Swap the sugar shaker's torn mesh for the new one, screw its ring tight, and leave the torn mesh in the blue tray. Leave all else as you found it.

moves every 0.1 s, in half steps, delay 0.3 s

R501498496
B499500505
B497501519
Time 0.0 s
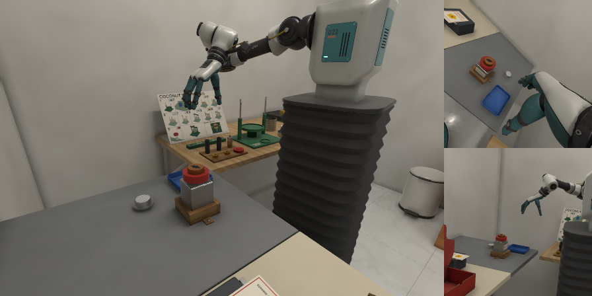C521 R489528431500600500430500428096t515488623i521606624m504606625r487607622l472604602e505492527

B495502537
B493503553
B491504563
B490504567
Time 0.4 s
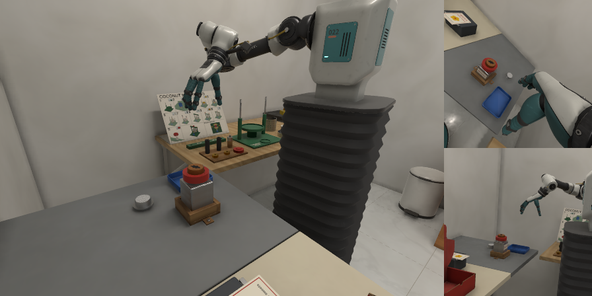C521 R490528427500600500433500426096t515488623i521606624m504606625r487607622l472604602e504492525

R504496497 B491504565
B492503556
B494502543
B497501524
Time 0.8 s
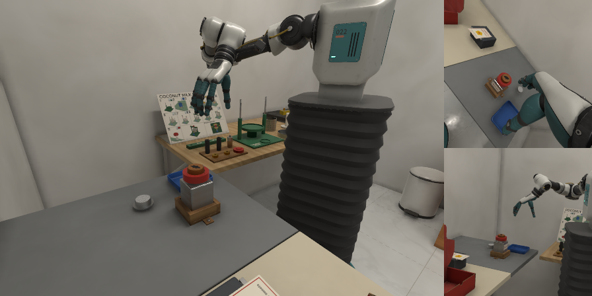C521 R499528409500600500447500415096t515488623i521606624m504606625r487607622l472604602e496492508

hold
hold
hold
hold
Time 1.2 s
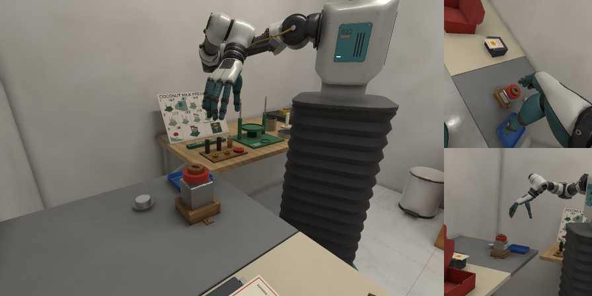C521 R506528399500600500456500410096t515488623i521606624m504606625r487607622l472604602e492492495

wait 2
R504498497500502498500
R507498495499502494500
R509500492498504490500
R512500489495506487500
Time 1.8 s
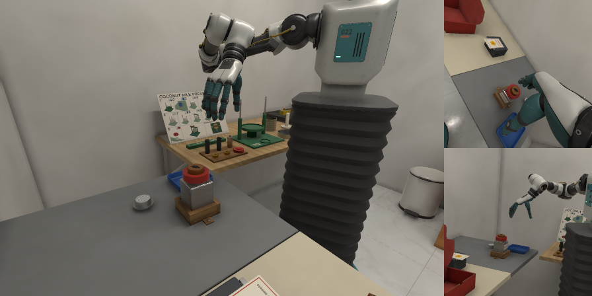C521 R506528399500600500456500410096t515488623i521606624m504606625r487607622l472604602e492492495

R516500487495510483500
R520500486496512478500
R523500481495514473500
R525498481492516469500
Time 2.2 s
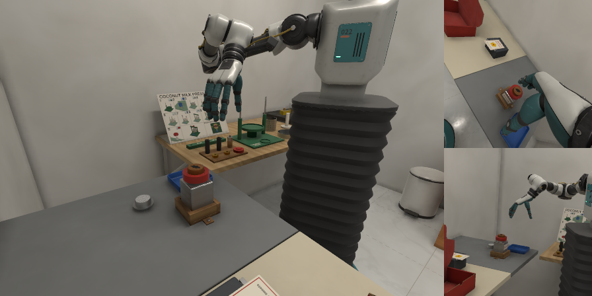C521 R507528398506600498454501411096t515488623i521606624m504606625r487607622l472604602e492493495

R526496479491518465500
R528496476492520461500
R529494472491522455500
R529490470492524451500
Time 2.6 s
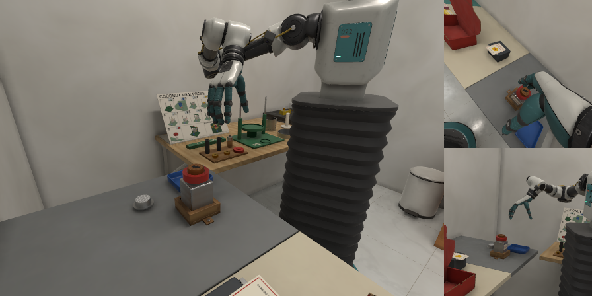C521 R512528395523597493446506416096t515488623i521606624m504606625r487607622l472604602e493497494

R528488468492526447500
R530484466493528442500
R528482466494530438500
R524476465495530434500
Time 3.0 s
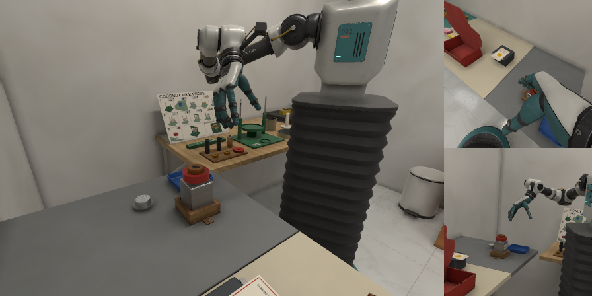C521 R518527390549586482438519424096t515488623i521606624m504606625r487607622l472604602e495503492

R519474462496532427500
R515472460497534423500
R508470460500534418500
R502468459502534416500
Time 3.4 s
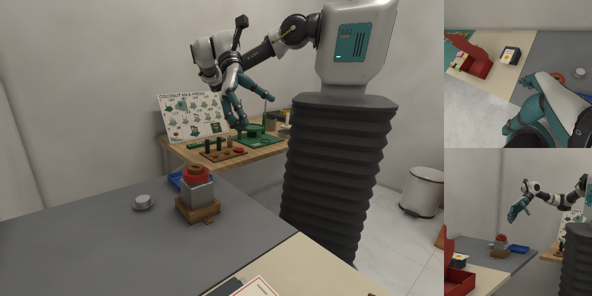C521 R524523383574558467437543435096t515488623i521606624m504606625r487607622l472604602e498511490

R494468458505534409500
R484472458506532405500
R476478462509530400500
R468482461509530400500
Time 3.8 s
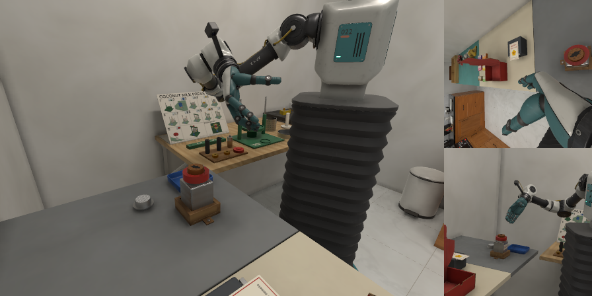C521 R526516375584513448456573448096t515488623i521606624m504606625r487607622l472604602e504521486

R464486464511530402500
R463488467511530410500
R464488470511528420500
R464488472510528429500
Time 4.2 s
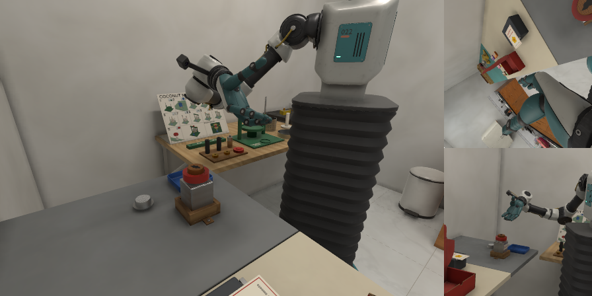C521 R520509366563465430503591458096t515488623i521606624m504606625r487607622l472604602e512531481

R464486474509528431500
R465488478509528433500
R464490483506526429500
R465492487504524428500
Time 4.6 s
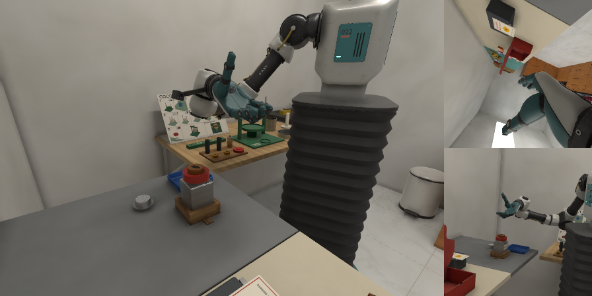C521 R510507359522446418545580460096t515488623i521606624m504606625r487607622l472604602e518536478

R463494489501524424500
R466496492499522423500
R466500494496520419500
R467502496492518418500
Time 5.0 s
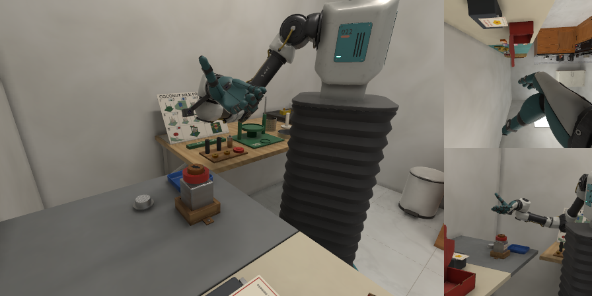C521 R501505356481450415570554453096t515488623i521606624m504606625r487607622l472604602e522539476

R469502498490518418500
R472504501488518417500
R474504503484516418500
R474506505479514416500
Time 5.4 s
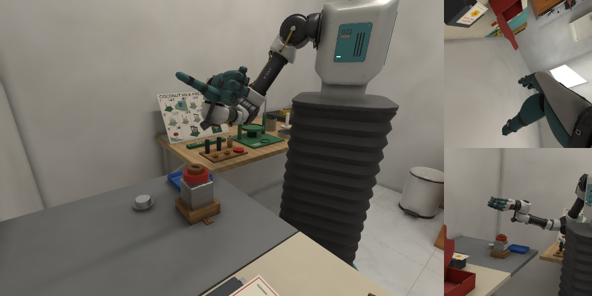C521 R492506355447469421580511441096t515488623i521606624m504606625r487607622l472604602e526542474

R477506507476514417500
R479508508472514418500
R480508510470514418500
R482508512466512419500e525510491
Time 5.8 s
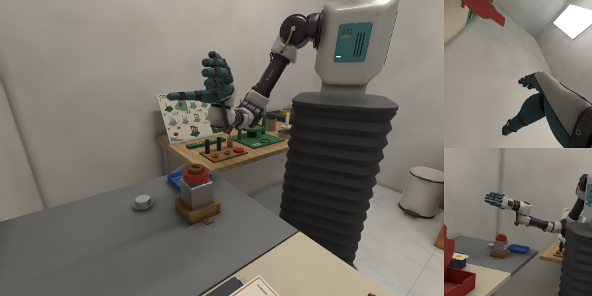C521 R485509355429497430565462435096t515488623i521606624m504606625r487607622l472604602e531545473

R484506513464514419500e521510492
R485506515460514422500e525510491
R485506517457514425500
R485508517455514427500
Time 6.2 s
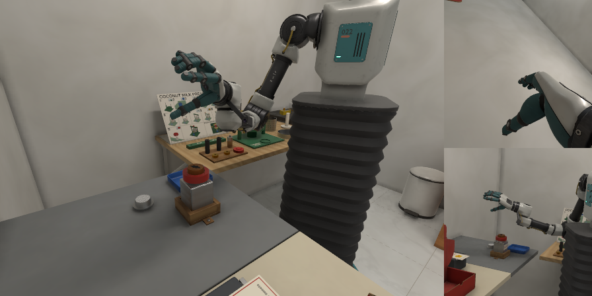C521 R481513358429525434526422443096t515488623i521606624m504606625r487607622l472604602e536547471

R485508519451516428500
R486508521450518432500
R489510525449518437500
R487512527447520437500
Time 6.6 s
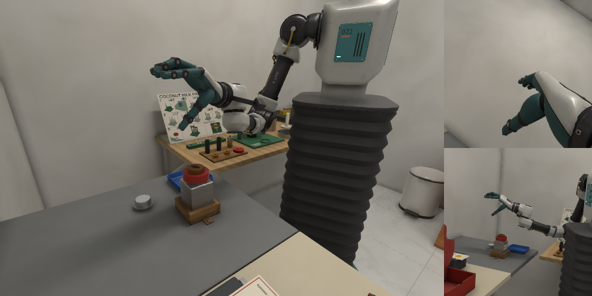C521 R477516361441540430476408468096t515488623i521606624m504606625r487607622l472604602e541549469

R487512529445522439500
R486510533444524442500
R483504538445530450500
R476486543460540461500
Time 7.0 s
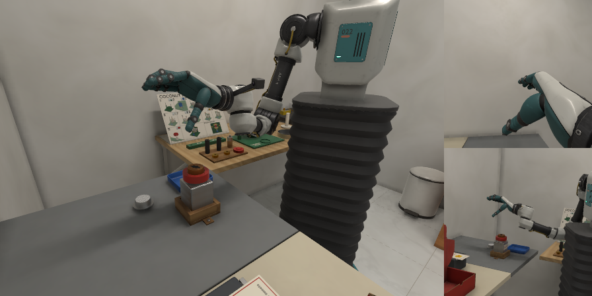C521 R475518365450539423435424504096t515488623i521606624m504606625r487607622l472604602e546551467

R472464544484544479500
R474448544504544489500
R478446543517540491500
R484450544520538486500
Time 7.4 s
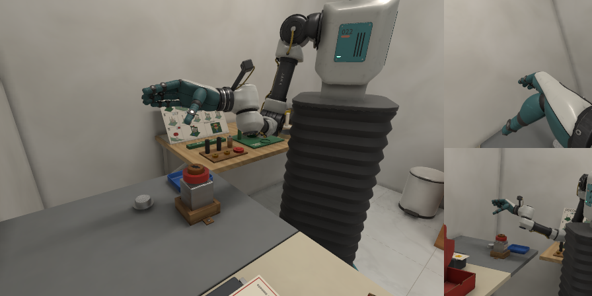C521 R470519373446529421418458540096t515488623i521606624m504606625r487607622l472604602e551551463

R494458544519534484500
R503462544518530480500
R510468543518526478500
R516474538515522475500
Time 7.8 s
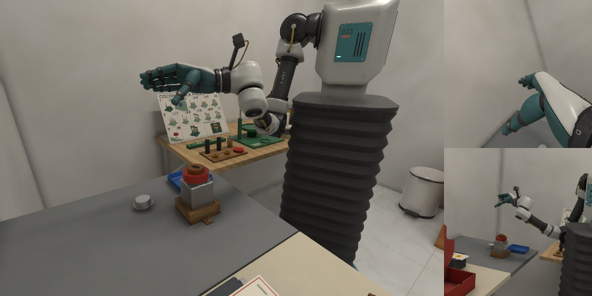C521 R465510382430539440429462559096t515488623i521606624m504606625r487607622l472604602e549549452

R519480535515520475500
R525482532513516473500
R530488529515512471500
R532500516516504466500
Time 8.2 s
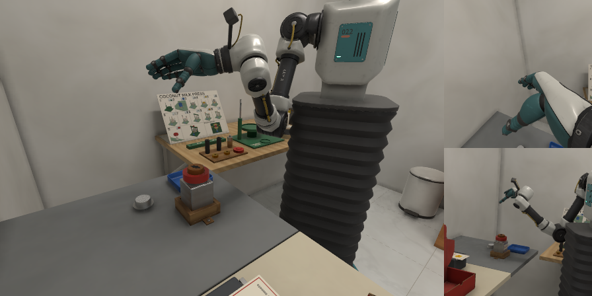C521 R466505392428555459435465567096t515488623i521606624m504606625r487607622l472604602e547545441

R528522497524490465500
R520546476530476464500
R513564463534464467500
R510572457533460469500
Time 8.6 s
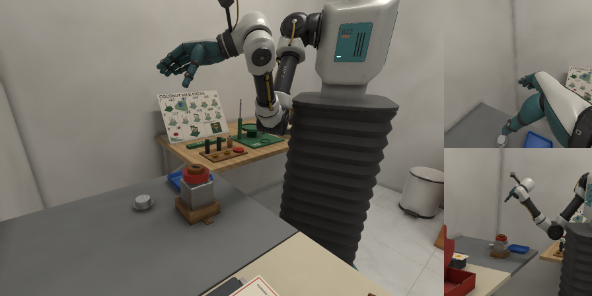C521 R471504397438572471434471569096t515488623i521606624m504606625r487607622l472604602e545541432

R512574459529458474500
R515572462526460477500
R516568466524462479500
R517560472520466480500
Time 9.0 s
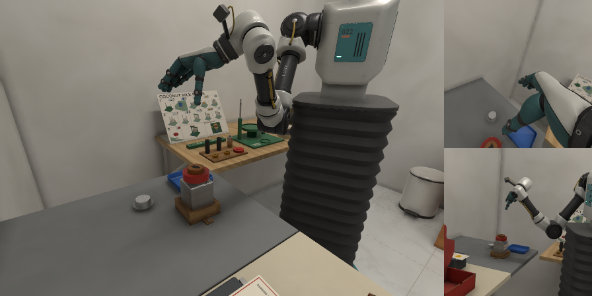C521 R475517391462590478415476548096t515488623i521606624m504606625r487607622l472604602e545540431

R518554476519470482500
R518550480515472483500
R519546482513474485500
R516538487512478487500
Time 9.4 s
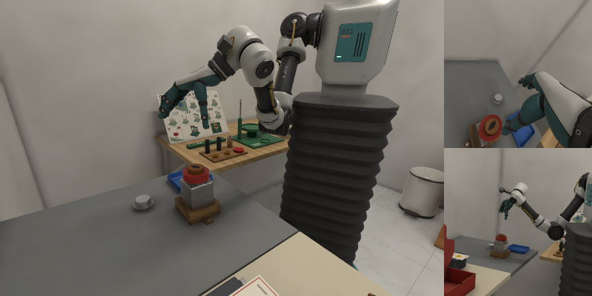C521 R478531385481597487403484520096t515488623i521606624m504606625r487607622l472604602e547542433

R516532489510480490500
R513526491506484491500
R513520493505488493500
R509514496505490495500
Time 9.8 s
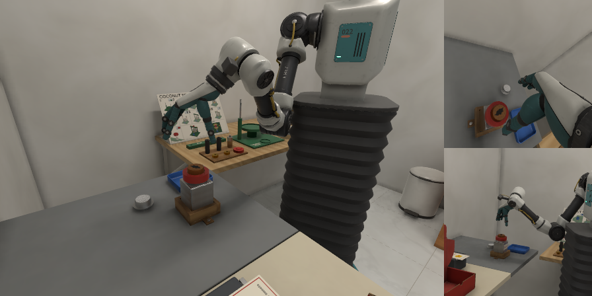C521 R481541381494600495400494501096t515488623i521606624m504606625r487607622l472604602e548543434

R508508498504494497500
R506504499502496498500
hold
hold
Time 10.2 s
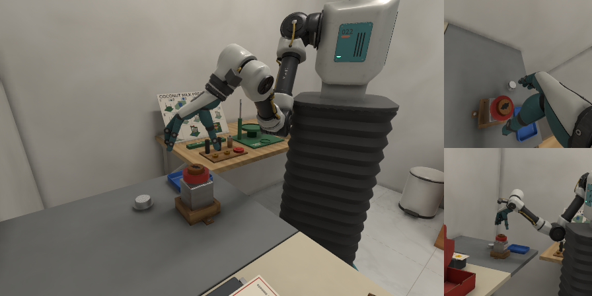C521 R484546380499600499400499492096t515488623i521606624m504606625r487607622l472604602e548543435

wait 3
R504494501
R504492501
hold
hold
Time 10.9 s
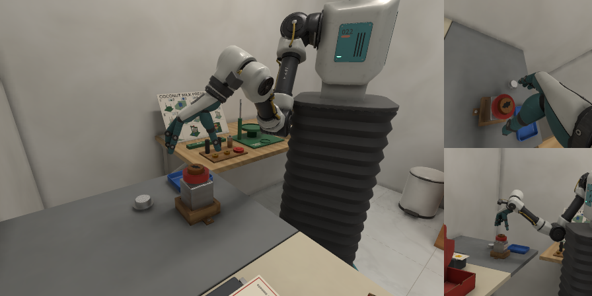C521 R484547380500600500400500490096t515488623i521606624m504606625r487607622l472604602e548543435

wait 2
Rr500498500
Ri501500500m501500500r500475500l501490505
Ri502500500m502500500r501445484l504460505
Ri502500500r502442458l507438483
Rr502463446l506449456
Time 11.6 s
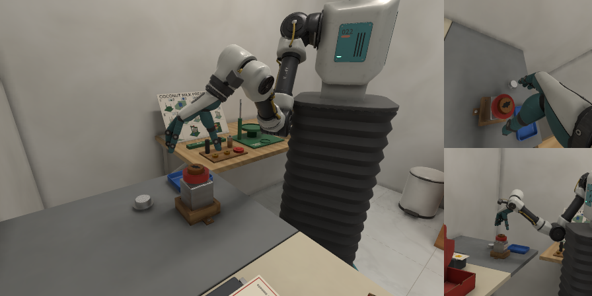C521 R484547380500600500400500490096t515488623i521606624m504606625r487606622l472604602e549543435

Rr501488463l503477457
Rr501499486l500498474
Rr500501497l500501494
R502498502500504500500t500505501i500492501m500495500r500500499l500501496
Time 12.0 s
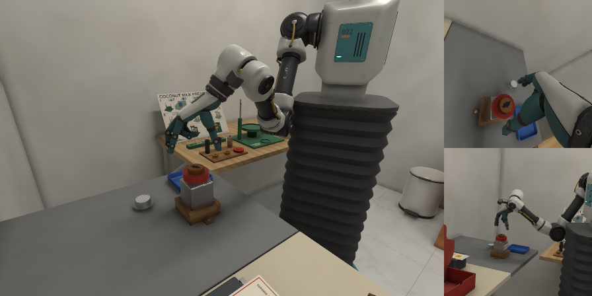C521 R484547380500600500400500490096t515488623i523606624m506606625r489541582l478541586e549543435

R502508502500516500500r500500499
R504520501500530500500t500506501m500495500
R504526499500538502500t500504500m500495500
R502526500500540502500t500509502i500496501r500500499
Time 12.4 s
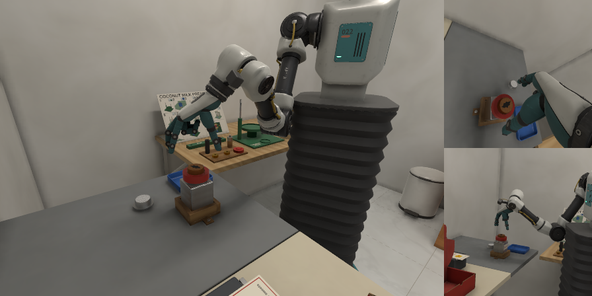C521 R484547380500600500400500491096t515489623i523603625m506605625r490540567l478539562e549543435

R502526502500538502500t500501500i501500500m501500500
R502526502500538500500m501499500
R502526502500538500500m500499500
R502526502500538500500
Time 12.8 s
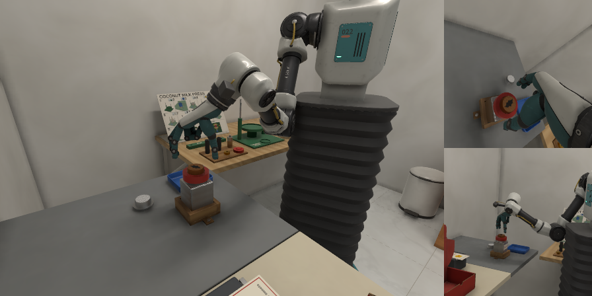C521 R484552380500600500401500514086t515497625i523597626m506598625r490540566l478539559e551543432

R502528502500534500500r500500501
R502528502500528500500t500507500i500493500m500493500
R502528502500516500500t500512500i500488500m500488500
R502522502t500512500i500488500m500488500
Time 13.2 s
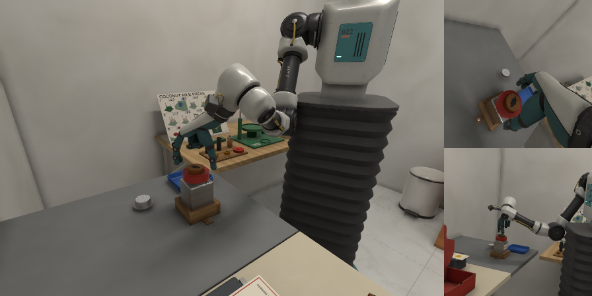C521 R484558380500600500408500539086t515496624i524597625m506598625r490540566l478539559e551541430

R504512501t500511500i500490500m500489500
R504502501500494500500t500507500i499499500m500499499r500500499
R502500502500472500500t501519499i499494500m500494499r500500497l501500498
R502500500500454500500t501531497i499487500m500488498
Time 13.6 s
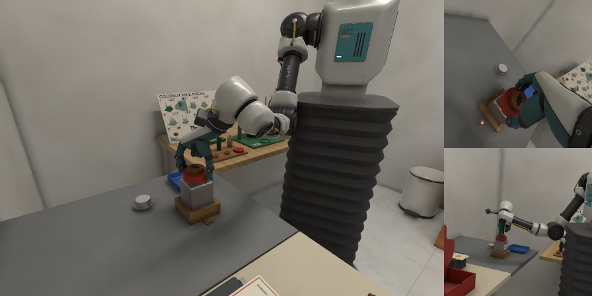C521 R484564380500600500414500551066t515505624i524586625m506587625r490540566l478539559e551541429

R502498502500462500500t501531496i499486499m500487498r500500497l501501497
Rt501533494i499482498m500483497r500500497
Rr500500497l501500498
Rr500500497l500500498
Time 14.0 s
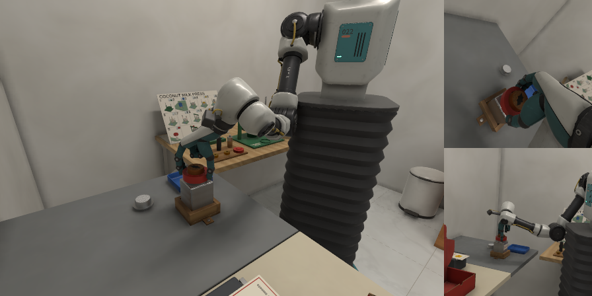C521 R484564380500600500407500537063t516508624i524586625m506586625r490540564l479539558e552543432

Rm500484497r500500497l500500498
R502498502500474500500
R502498502500434500500r500501497l500501498
R502496502500402500500
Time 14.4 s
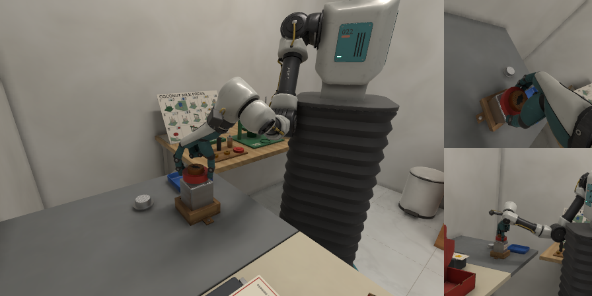C521 R484564380500600500405500530062t515508624i524585625m506585625r490540561l479540555e552544434

R502496502500392502500
R502496502500390502500r500501499l500501498
R502496502500390500500
R502496502500388500500
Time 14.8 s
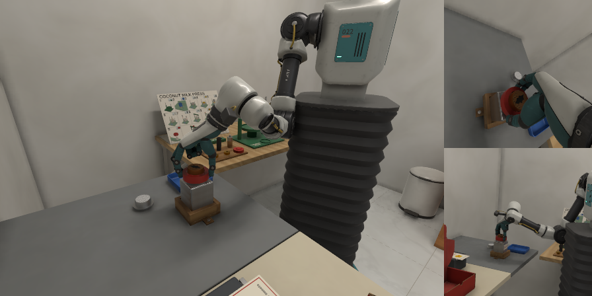C521 R484564380500600500400500495062t515508624i524585625m506585625r490541558l478541553e552547441

R502496502500388500500r499501499
R502496502498388500500
R502496502500388500500
R502496502500390498500
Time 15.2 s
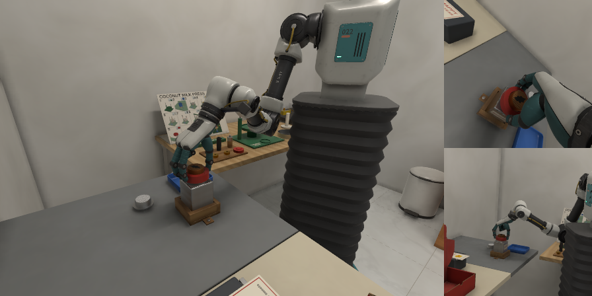C521 R484564380500600501430500429062t515508624i524585625m506585625r490542557l478542551e541548458

R502496500500390498500t502531495i498484498m500485497r500501500
R502496500500412498500t501515499i499492500m500493499
R502496500498446500500t500499500i500501500m500501500r500499500
R502498500500504500500t499498500i500502500m500502500r500499500
